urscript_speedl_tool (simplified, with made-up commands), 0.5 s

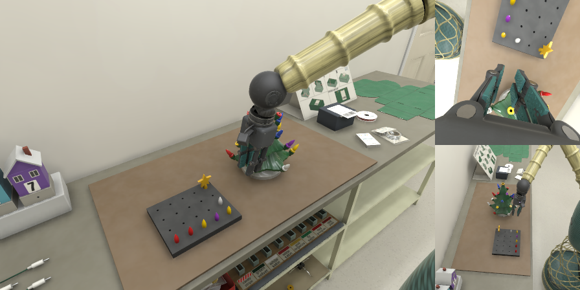R 69 453 592, -15 98 9, -55 -16 82, 25. Base. Camera 1466, -3 54 84, 100 5 0

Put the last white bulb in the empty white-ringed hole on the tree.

speedl(in_tool([0.172, 0.036, 0.099, 0.26, -0.17, 0.32]), a=5)
rq_move(199)
set_base([0.000, 0.000, 0.000])
